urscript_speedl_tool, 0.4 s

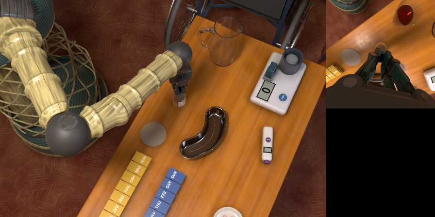R 5 1489 759, -1 100 0, 97 1 26, 13. Camera 2389, -3 91 41, 100 4 0

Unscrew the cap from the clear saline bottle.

speedl(in_tool([-0.005, -0.003, 0.037, 0.00, 0.00, 0.00]), a=5)
rq_move(226)
